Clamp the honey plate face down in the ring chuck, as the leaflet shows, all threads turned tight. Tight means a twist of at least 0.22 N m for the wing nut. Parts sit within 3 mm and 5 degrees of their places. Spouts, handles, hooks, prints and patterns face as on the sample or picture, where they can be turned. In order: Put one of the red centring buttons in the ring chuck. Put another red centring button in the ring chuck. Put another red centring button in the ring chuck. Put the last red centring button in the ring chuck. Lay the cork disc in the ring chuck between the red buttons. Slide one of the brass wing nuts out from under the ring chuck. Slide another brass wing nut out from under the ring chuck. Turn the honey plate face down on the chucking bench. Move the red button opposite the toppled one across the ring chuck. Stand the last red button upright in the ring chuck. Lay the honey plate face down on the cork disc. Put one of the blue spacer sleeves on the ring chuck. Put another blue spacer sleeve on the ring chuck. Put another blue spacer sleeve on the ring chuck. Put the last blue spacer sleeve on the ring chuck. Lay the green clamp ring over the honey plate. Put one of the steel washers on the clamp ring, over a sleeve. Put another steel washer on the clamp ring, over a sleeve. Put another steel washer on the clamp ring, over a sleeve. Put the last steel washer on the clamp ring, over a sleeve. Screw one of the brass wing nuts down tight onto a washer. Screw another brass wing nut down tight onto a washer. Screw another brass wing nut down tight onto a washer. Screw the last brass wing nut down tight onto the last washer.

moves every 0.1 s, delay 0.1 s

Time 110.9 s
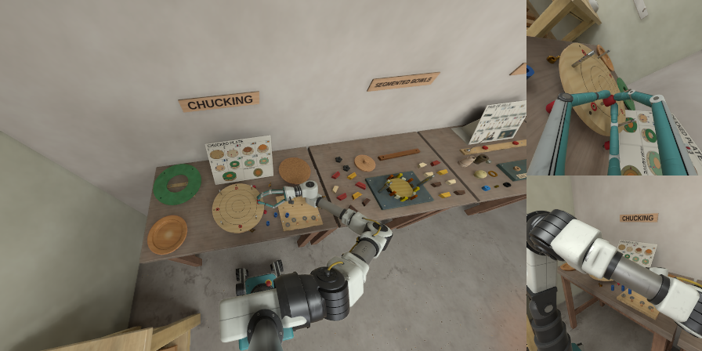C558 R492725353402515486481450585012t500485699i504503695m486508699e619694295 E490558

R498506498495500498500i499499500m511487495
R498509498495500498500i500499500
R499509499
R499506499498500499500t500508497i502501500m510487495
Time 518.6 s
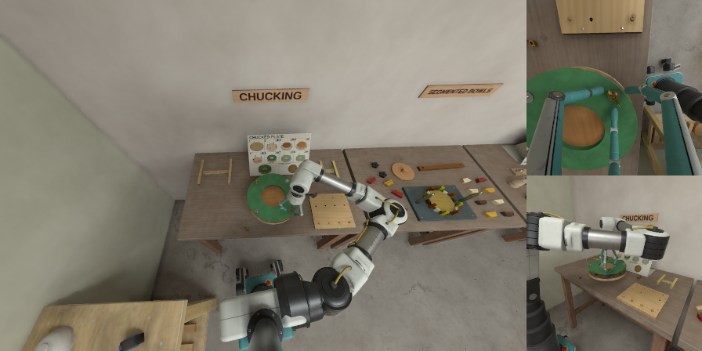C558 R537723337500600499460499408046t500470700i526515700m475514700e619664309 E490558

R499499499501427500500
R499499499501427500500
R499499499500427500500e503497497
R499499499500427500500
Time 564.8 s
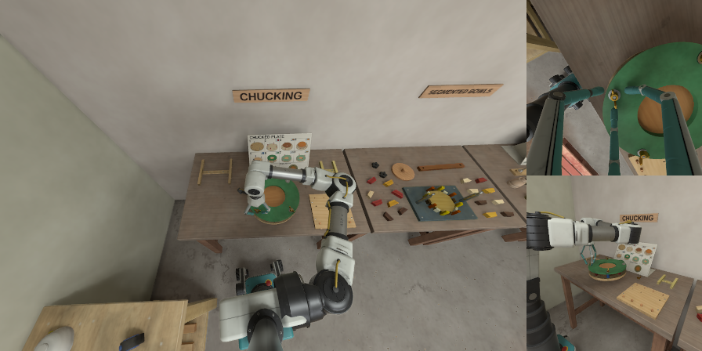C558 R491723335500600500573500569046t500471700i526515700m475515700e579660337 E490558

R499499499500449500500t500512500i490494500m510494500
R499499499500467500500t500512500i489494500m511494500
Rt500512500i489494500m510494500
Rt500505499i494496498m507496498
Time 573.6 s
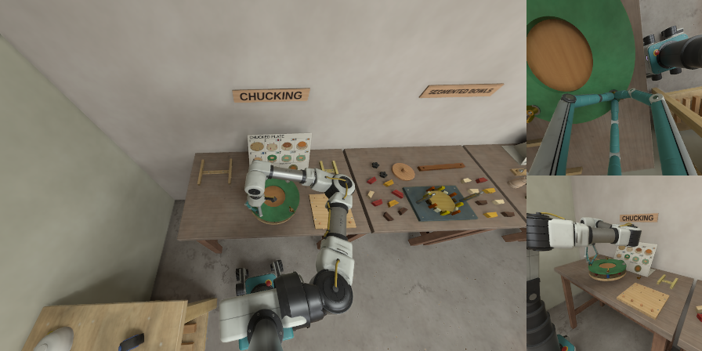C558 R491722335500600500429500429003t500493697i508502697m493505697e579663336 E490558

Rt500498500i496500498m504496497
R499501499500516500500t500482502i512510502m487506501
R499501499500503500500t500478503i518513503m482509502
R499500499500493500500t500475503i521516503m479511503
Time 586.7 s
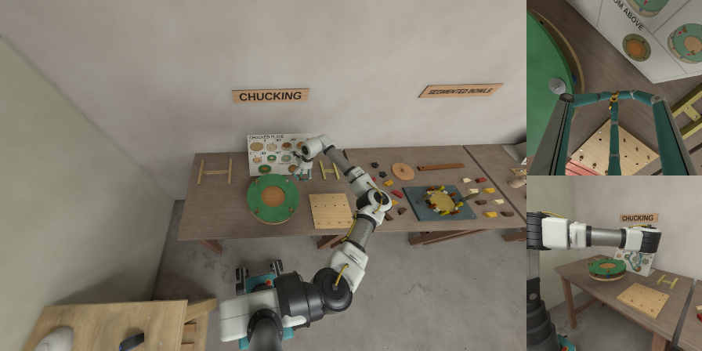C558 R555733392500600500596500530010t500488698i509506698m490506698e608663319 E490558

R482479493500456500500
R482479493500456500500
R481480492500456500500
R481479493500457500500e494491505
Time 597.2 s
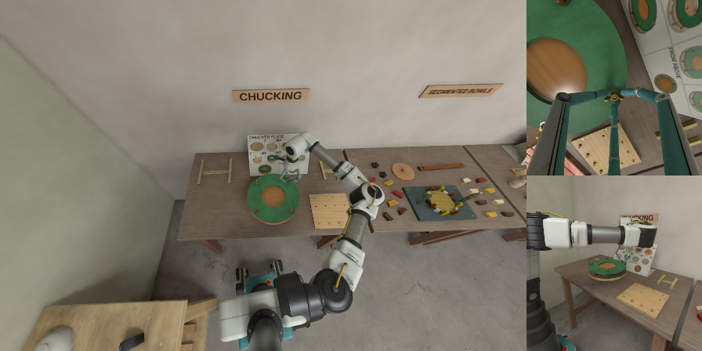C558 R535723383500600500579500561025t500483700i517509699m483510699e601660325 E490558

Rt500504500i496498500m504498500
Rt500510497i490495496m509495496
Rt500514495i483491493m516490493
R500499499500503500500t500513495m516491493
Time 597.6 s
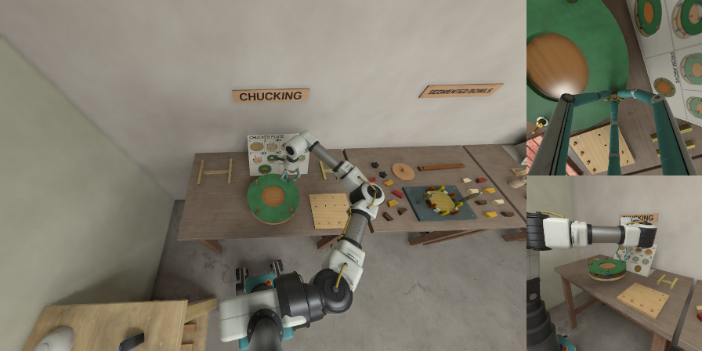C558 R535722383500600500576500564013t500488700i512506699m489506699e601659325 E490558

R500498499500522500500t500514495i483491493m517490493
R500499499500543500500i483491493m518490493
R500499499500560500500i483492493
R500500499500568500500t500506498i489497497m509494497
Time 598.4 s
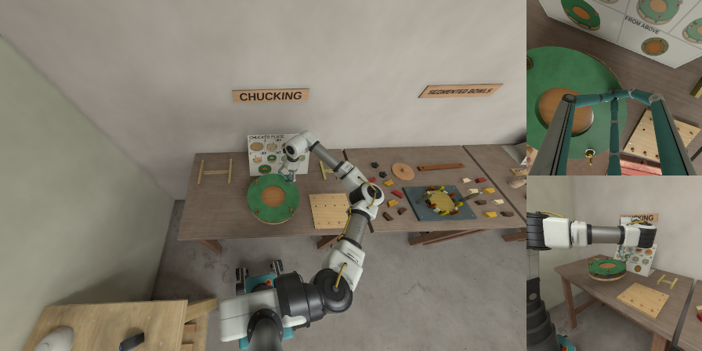C558 R535722383500600500598500478004t500493697i509501698m493505698e602660325 E490558

R500501499500573500500t500507498i487497496
R500501499500573500500t500506498i488497496m510494496
R500501499500573500500
R500501499500573499500i489498496m509494496
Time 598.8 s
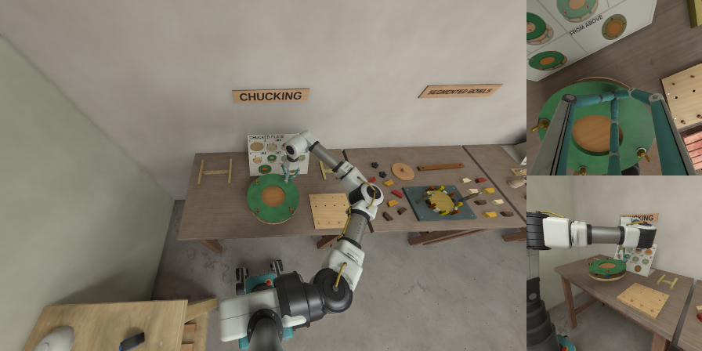C558 R535722384500600500554500416004t500493697i509501698m493505698e601661325 E490558

R500501499500573499500t500505498
R500501499500573499500m508495497
R500501499500573500500t500505499i490498497e500501500
R500501499500573500500i489498496m509494496
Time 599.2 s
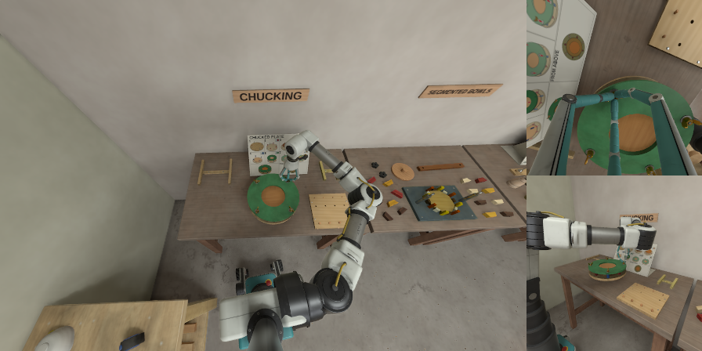C558 R535722384500600500478500402004t500493697i509501698m493505698e601662325 E490558

R500501499500574500500
R500501498500574500500
R500501498500573499500t500502499i491499497m507495497
R500501498500573499500t500501500i493499498m505495498
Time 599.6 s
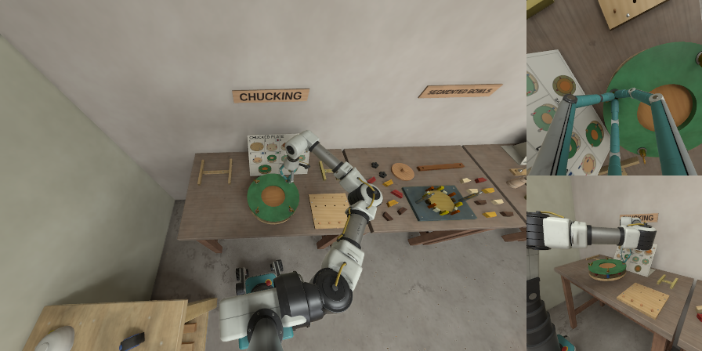C558 R535722384500600500415500447004t500494697i509502698m493506698e601662325 E490558

R499501499500573500500i494500498m504496498
R499501499500569500500t500499500
R499501499500550500500t500494501i499503500m498499500
Rt500484502i509509501m489504501
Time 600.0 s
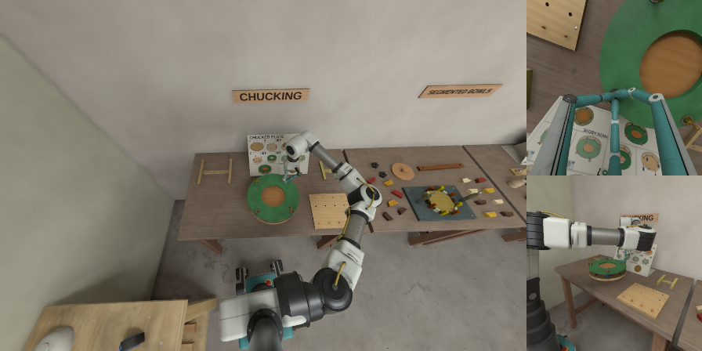C558 R536722384500600500402500522004t500494697i510502698m493506698e601663325 E490558

R499501499500509500500t500478503i515513502m482508502
R499501499500498500500t500482501i516515502m481509502
R498500499500488500500t500491500i514513502m490506501
R498498499500477500500i508509501m497502500
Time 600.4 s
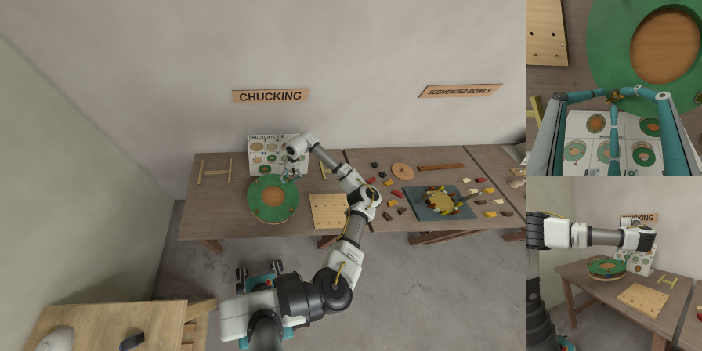C558 R535723383500600500410500543039t500473700i523511699m478513699e601664325 E490558

R499498499500460500500i501501500
R499498499500445500500i497498500
R499499498500434500500
R499499498501430500500i498498500e503494499
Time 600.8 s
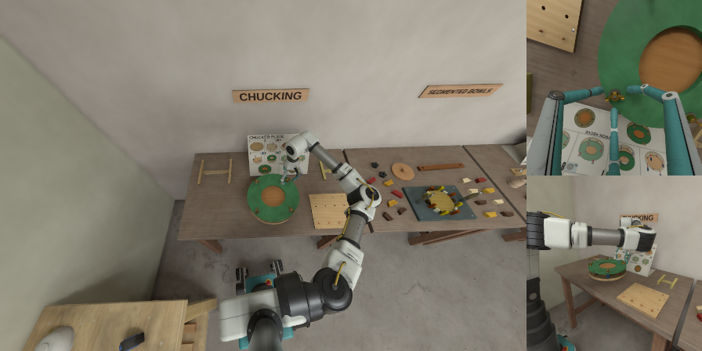C558 R535723383500600500400500509048t500470699i528517700m474515699e601664325 E490558

R499499498501428500500
R499499499500427500500
R499498499500427500500
R499499499500427499500
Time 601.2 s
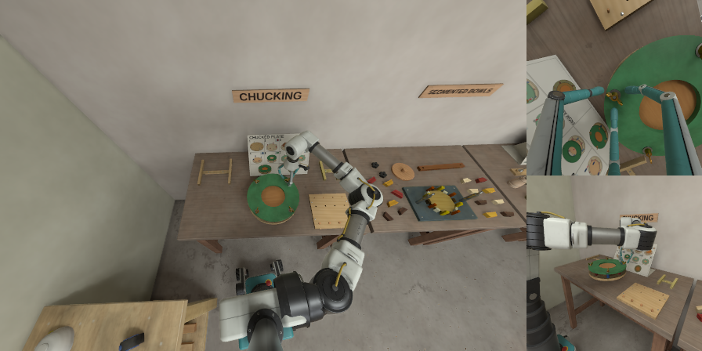C558 R535723383500600500422500437047t500470699i526515700m474515699e601662325 E490558

R499498499500427500500
R499498499500427500500
R499498499500427500500
R499499499500427500500
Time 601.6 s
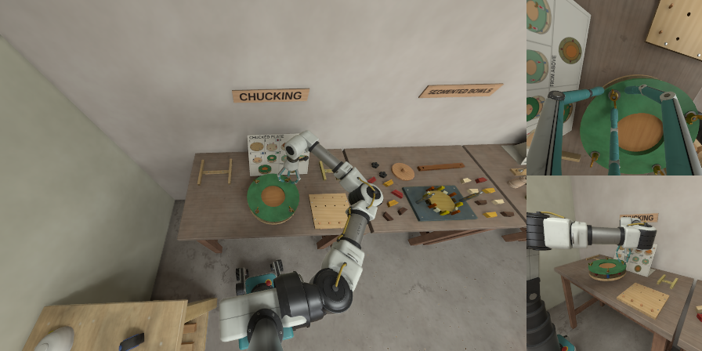C558 R535722383500600500490500401047t500470699i526515700m474515699e601661325 E490558

R499499498500427500500
R499499498500427500500
R499499499500427500500
R500499499500427500500
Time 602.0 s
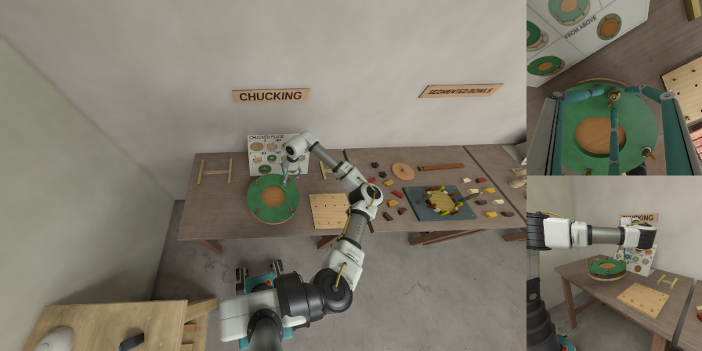C558 R535723383500600500563499423047t500470699i526515700m474515699e601661325 E490558

R500498499500426500500
R499498499500426500500e503496498
R499498499500427500500
R499499499500429500500t500502500i497498500m502499500
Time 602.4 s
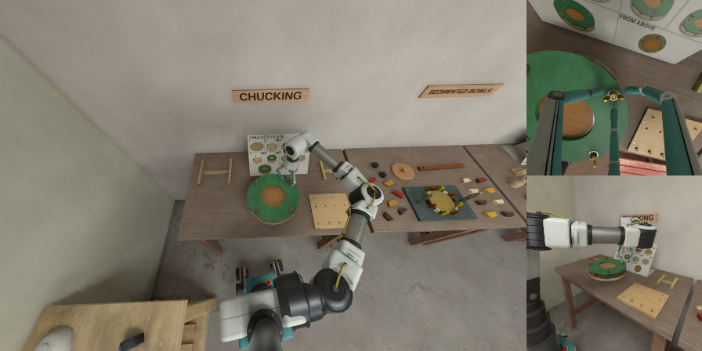C558 R535723383501600500600499491047t500470699i526515700m474515699e601660325 E490558

R499499498500441500500t500508500i492495500m507496500
R499499498500456500500t500511500i489494500m510494500
R499498498500474500500t500511500i489494500m510494500
R500498499t500498500i495497500m510494500
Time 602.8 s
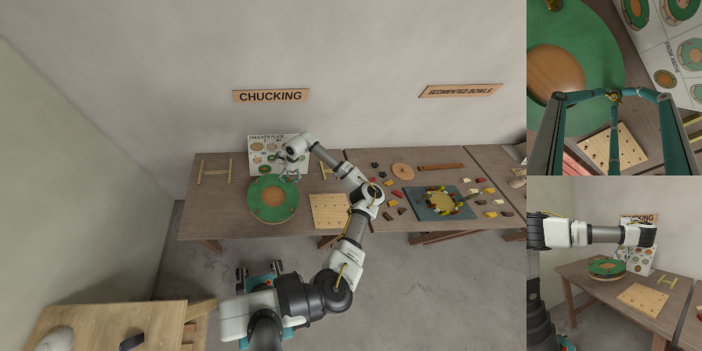C558 R535723383500600500583500556033t500476700i519511700m480511699e601659325 E490558

Rt500506497i493496496m506497497
Rt500516494i483490491m516491492
Rt500528489i471483484m526485485
Rt500522492i477486489m521488490
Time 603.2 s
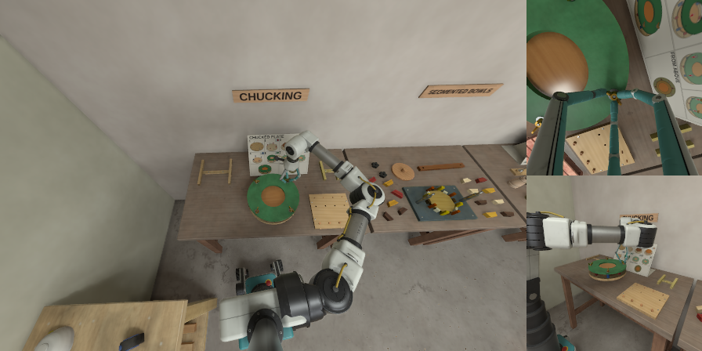C558 R535723383501600500576500565015t500480698i510506697m491505697e602659325 E490558

R498499499500504500500t500512496i482489492m515493493
R497499499500522500500t500510497i480488491m517493493
R497499498500543500500t500511496i479488490m518492492
R497499498500560500500t500512496i478487489m519491491
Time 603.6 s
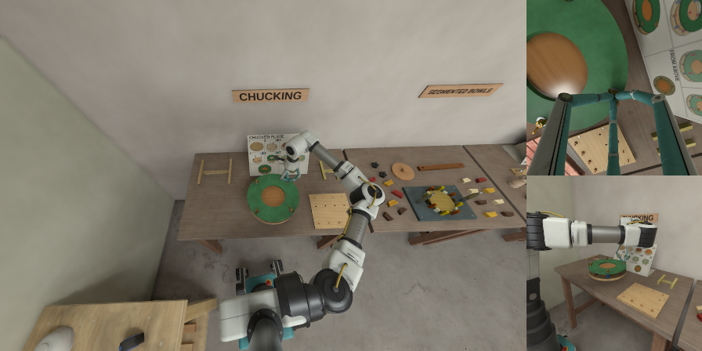C558 R535722383501600500579499561004t500491695i508505696m494501695e601659325 E490558

R497499499500569500500t500513495i476486488m520491490
R497499499500572500500t500514494i475485487m521490489
R497499499501573500500t500515494i474485486m523489488
R497499499501574500500i473484486e501501499
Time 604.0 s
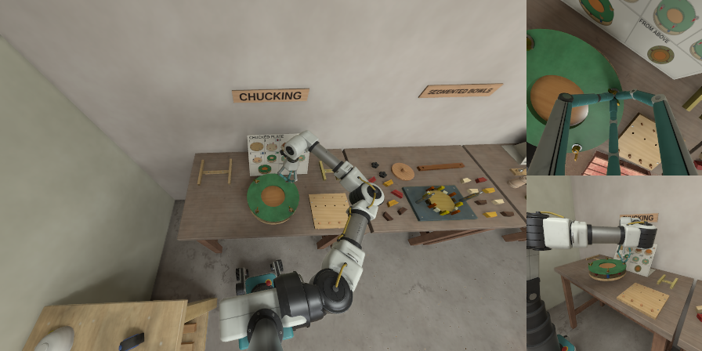C558 R535722383501600500600499498004t500492695i508505696m494502695e601660325 E490558

R497499500501574500500
R498499500500574500500
R498499500500574500500
R498499500500573500500
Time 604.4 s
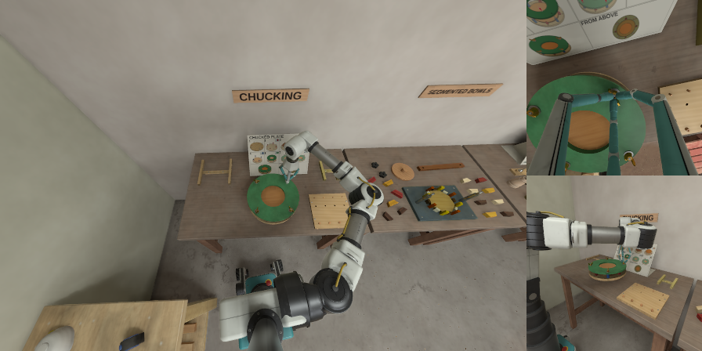C558 R535723383501600500569500428004t500492695i508505696m494502695e601661325 E490558

R498499500501573500500
R499499500501574500500
R499499500501573500500
R499499500500573500500e500501500
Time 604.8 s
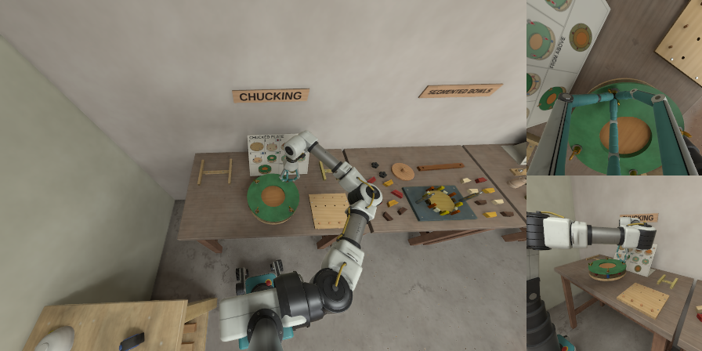C558 R535723383501600500497500400004t500492695i508505696m494502695e601662325 E490558

R499500500500573500500
R500499500500573500500
R500499500501573500500t500508497i481489491m515493493
R500499500501573500500t500507497i483490492m513494494
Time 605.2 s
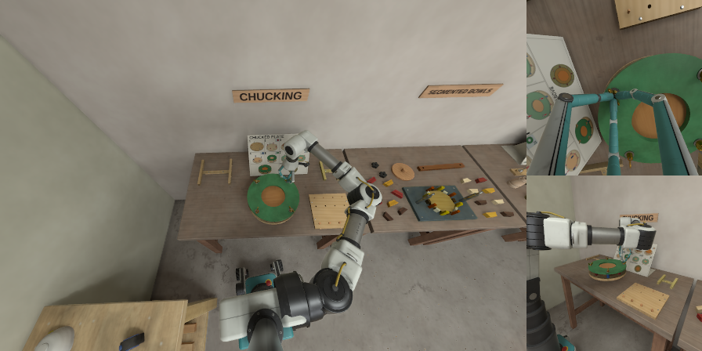C558 R535723383501600500427500432004t500491695i508505696m494502695e600662325 E490558

R500499499501573500500t500508497i481489491m515493493
R500499499500573500500t500511495i478487489m518491491
R500499499500569500500t500512495i477487488m519491490
R500499498500550500500t500505498i486492493m511496495
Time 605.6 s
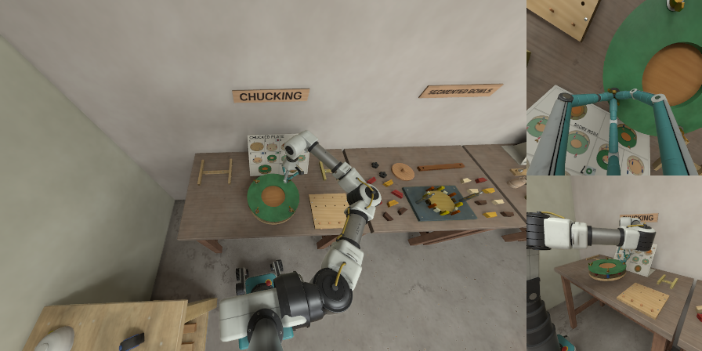C558 R535723384500600500400500504004t500491695i508505696m494501695e600663325 E490558

R500499497t500491502i503502500m494506501
R500499497501509500500t500481504i516509503m482513504
R499499496500497500500t500478505i518511504m479514505
R499499496500487500500t500478505m483511504
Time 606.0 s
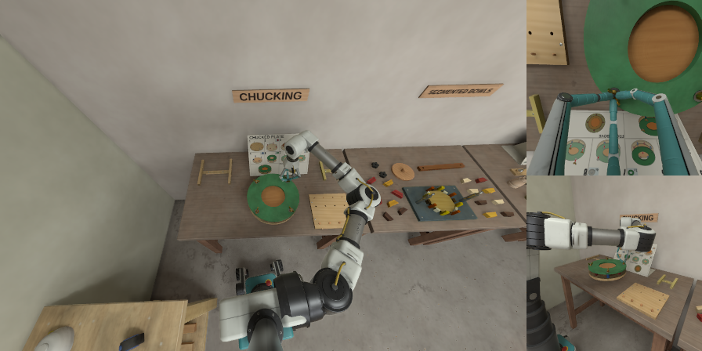C558 R535723384500600500411500545013t500486696i511506696m489506696e600664325 E490558

R499499498500476500500t500494501i505503501m494503501
R499499499500460500500t500501500
R499499499500445500500m501499500
R499498499500434500500e502495499
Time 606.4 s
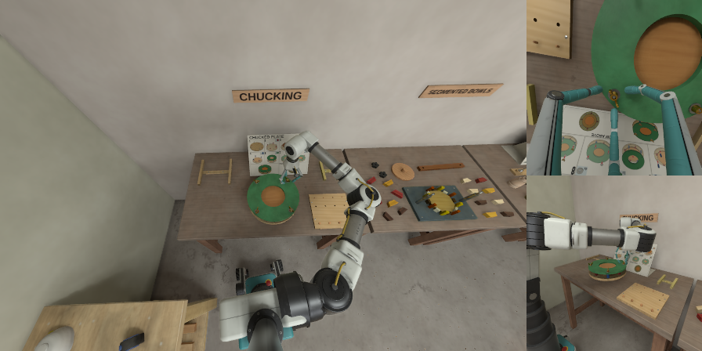C558 R535723383500600500403500525049t500468700i526515700m473515700e601664325 E490558

R499498499500429500500
R499498499500428500500
R499498499500427500500
R499499499501427500500
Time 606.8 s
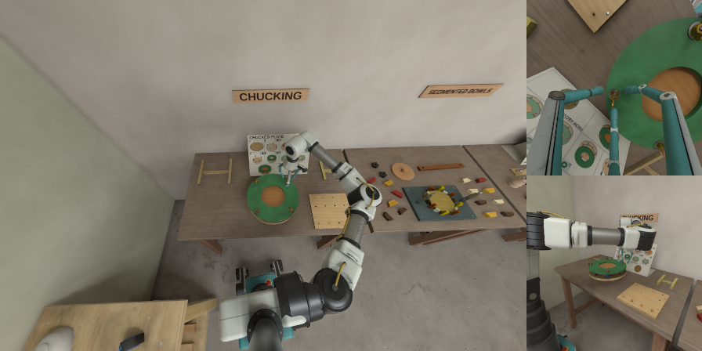C558 R535723383500600500411500454047t500470700i526515700m474515700e601662325 E490558

R499499499501427500500
R499499498500427500500
R499499498500427500500
R499499498500427500500
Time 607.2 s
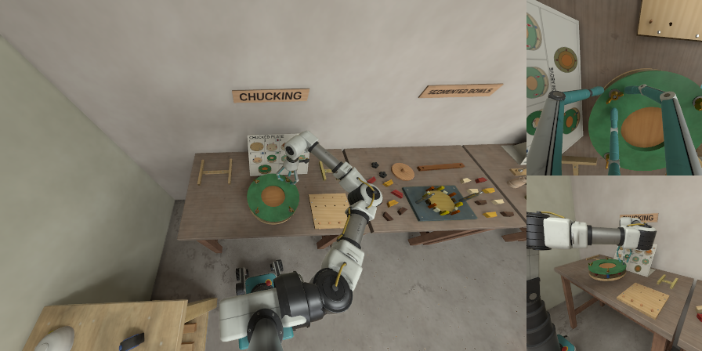C558 R535723383500600500470500405047t500470700i526515700m474515700e601662325 E490558

R499499499500427500500
R500498499500427500500
R500498499500427500500
R499498499500427500500e502495499
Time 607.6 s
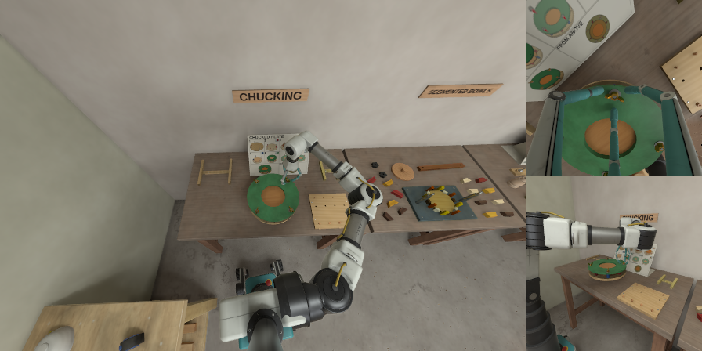C558 R535723383500600500547500412047t500470700i526515700m474515700e601661325 E490558

R499499499500427500500
R499498499500427500500
R499499499500427500500
R499499499500426500500
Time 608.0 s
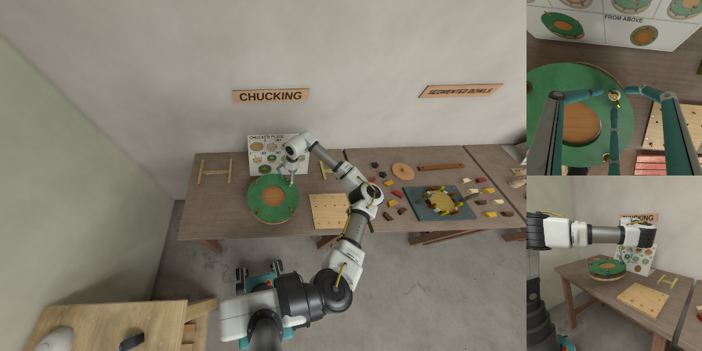C558 R535723383500600500596499471047t500470700i526515700m474515700e601660325 E490558

R499499498500429500500t500503500i497499500m503499500
R499499498500441500500t500509500i492496500m508496500
R499499498500456500500t500513500i489494500m511494500
R500499499500474500500t500513500i489494500m511494500
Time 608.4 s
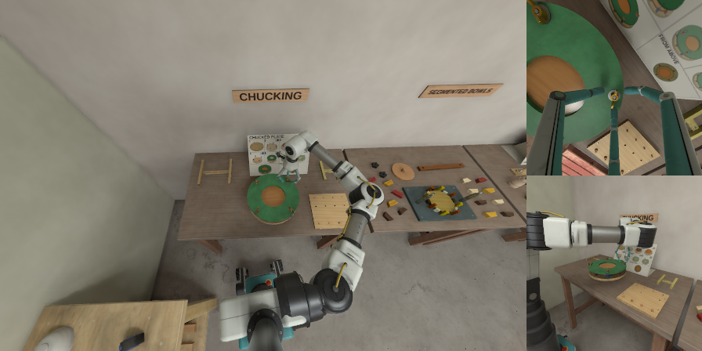C558 R535723383501600500589500545040t500474700i523513700m477514700e601660325 E490558

Rt500502499i498499499m502499499
Rt500509497i489493496m511493496
R499498499t500519493i477486490m523486490
Rt500530489i465479483m535479483
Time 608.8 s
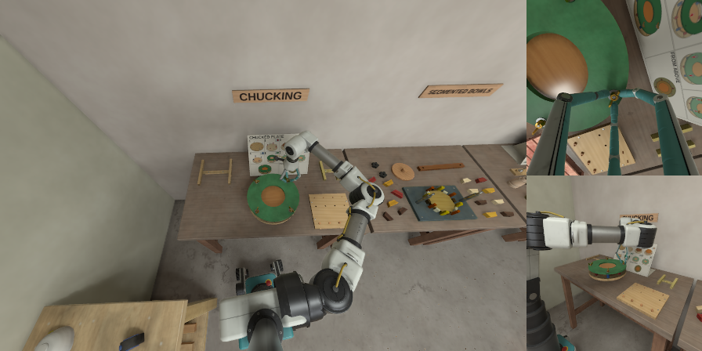C558 R535723383501600500577500564019t500484699i514508698m486508698e601660325 E490558

Rt500527488i469480483m533481482
R498500498500503500500t500521491i473483485m528483485
R498500498500521500500i472482485m529483485
R499500498500543500500t500523490i471482484m530482484
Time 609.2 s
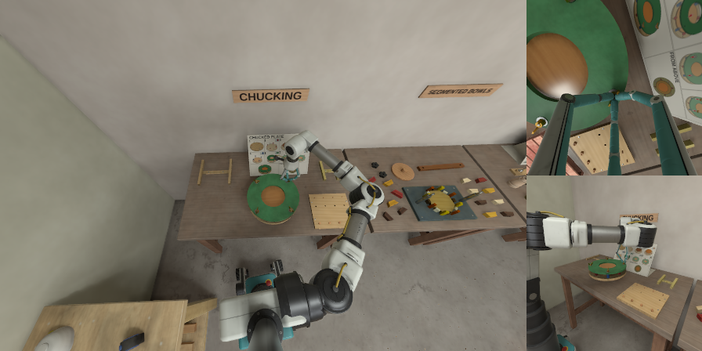C558 R535723383501600500577500564003t500492696i506505697m493505697e601659325 E490558

R499500498500560500500
R499500498500569500500
R499500498500572500500
R498500498500573500500e501502499
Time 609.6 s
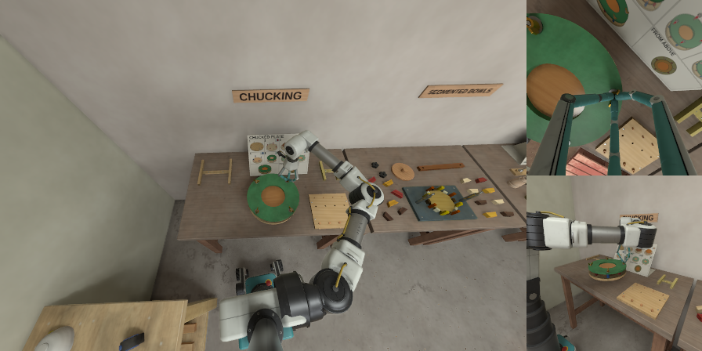C558 R535722383501600500598499517003t500492697i506505697m493505697e601660325 E490558

R498500498501574500500
R498500498501574500500
R498500498501574500500
R498500498500573500500
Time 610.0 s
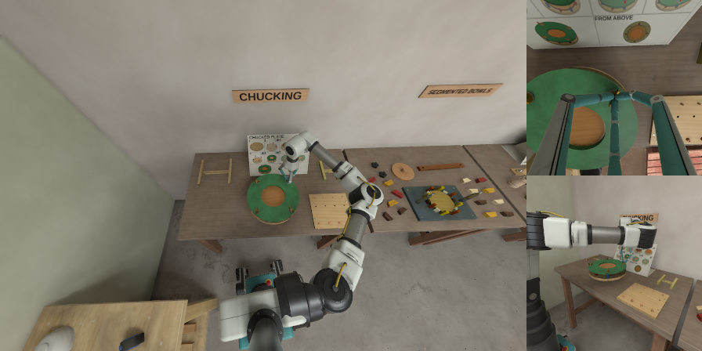C558 R535723383501600500582499443003t500492697i507505697m493505697e601661325 E490558

R498500499500573500500
R498500499500573500500
R498500499501574500500e501502499
R499500499501574500500
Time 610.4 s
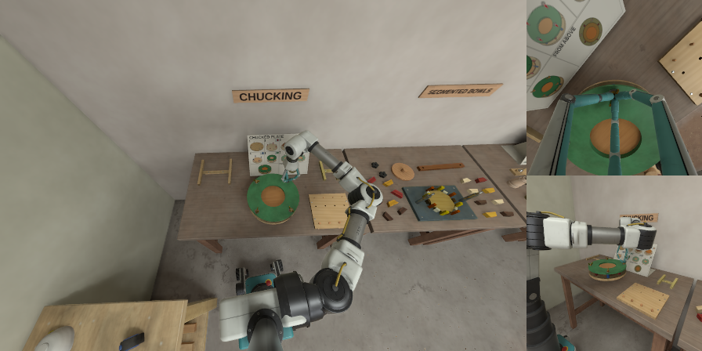C558 R535723383501600500518500402003t500492697i507504697m494505697e601662325 E490558

R499500499501574500500
R499500499500573500500
R499500499500573500500
R499500499500573500500t500522490i471483484m528482484
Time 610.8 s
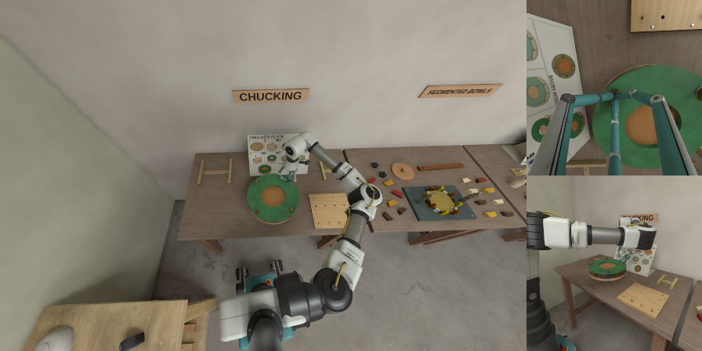C558 R535723383500600500442500419003t500492697i507504697m494505697e601662325 E490558

R499500499500573500500
R499500499500572500500
R499500498500572500500e500502500
R499500498500569500500
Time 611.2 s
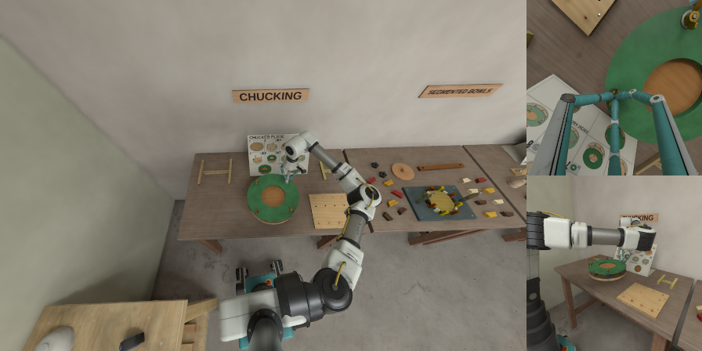C558 R535723383500600500401500484003t500492697i507504697m494505697e600663325 E490558

R499500498500550500500t500512494i481489490m518488490
Rt500494500i502501499m497500499
R499500498500509500500t500480503i517509503m483509503
R499500498500498499500t500477504i520512503m479511503
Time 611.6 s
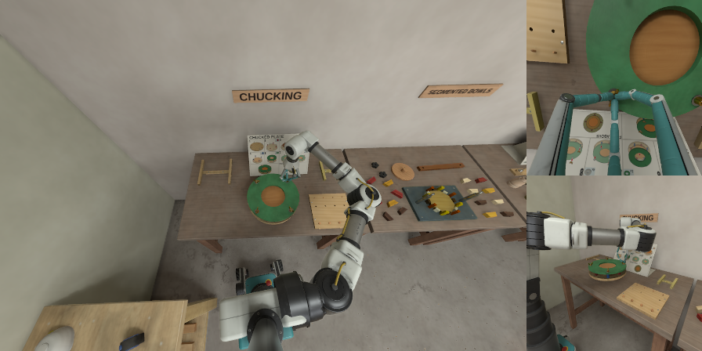C558 R535723383500600500410500543004t500492696i507504696m494505696e601664325 E490558

R500500498500487499500t500480504i520511504m478511504
R499499499500476500500t500495501i507504501m492504501
R499498499500460500500t500501500i501500500m499500500
R499498499500445500500m503499499
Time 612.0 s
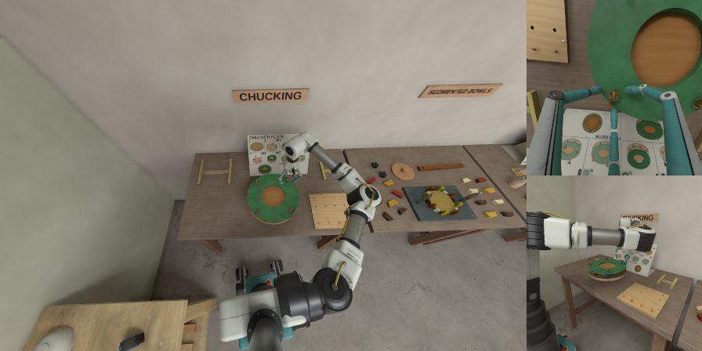C558 R535723383500600500406501534052t500468700i527516700m471516700e601664325 E490558

R499499499500434500500m502499500
R499499499500429500500i499500500
R499499499500428500500
R499498499500427500500
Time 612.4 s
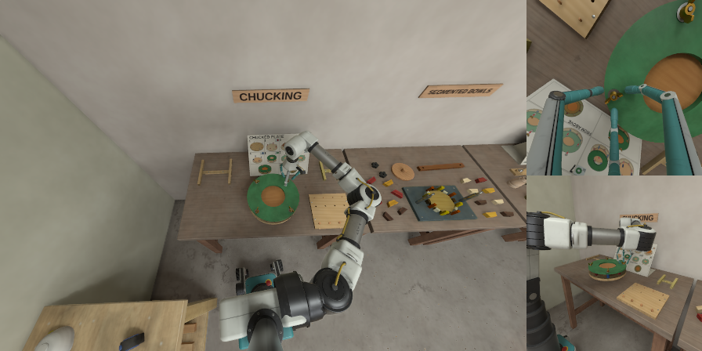C558 R535723383500600500404500472047t500470700i526515699m474515700e601663325 E490558

R499498499500427500500
R499498499500427500500
R499498498500427500500e502496499
R499499498500427500500
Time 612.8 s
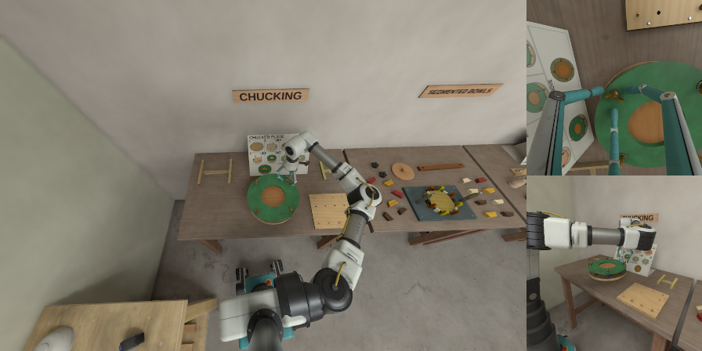C558 R535723383500600500452500412047t500470700i526515699m474515700e601663325 E490558

R499499498500427500500
R500499499500427500500
R500499499500427500500
R500498499500427500500
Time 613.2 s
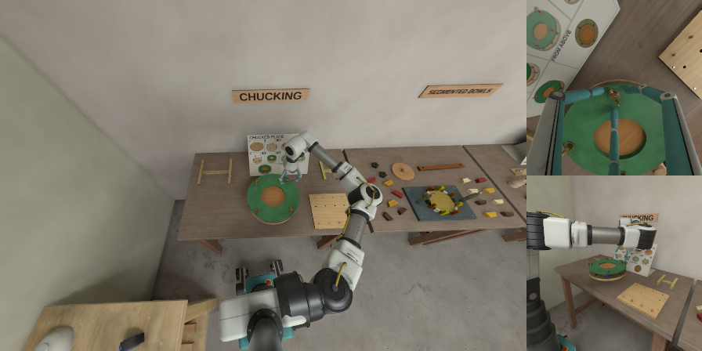C558 R535723383501600500529500404047t500470700i526515699m474515700e601661325 E490558

R499498499500427500500
R499498499500427500500
R499499499500427500500
R499499499500427500500
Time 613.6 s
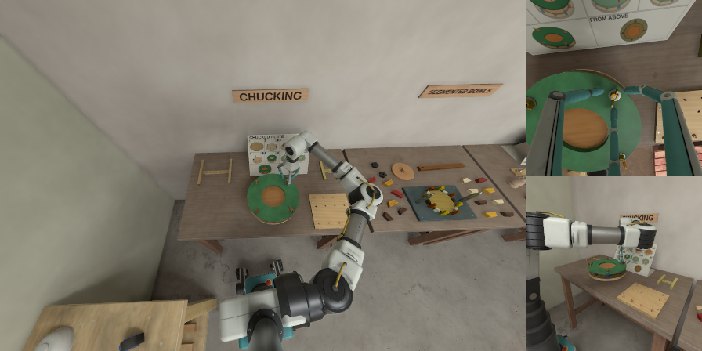C558 R535723383501600500588499453047t500470700i526515699m474515700e601661325 E490558

R499499499500427500500e502496499
R499499499500429500500t500504500i498499500m503498500
R499499498500441500500t500509500i493496500m508495500
R499499498500456500500t500513500i490494500m511494500
